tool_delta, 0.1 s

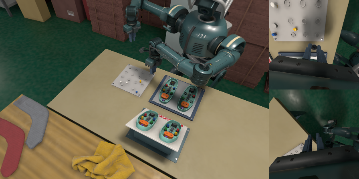R -23 780 1097, 1 100 0, 80 -1 61, 15. L 109 827 826, 0 100 0, 67 0 74, 18. Base. Camera 897, -1 77 63, 100 1 0

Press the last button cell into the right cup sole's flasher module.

R500500500 L443518498499499515492 B500500500
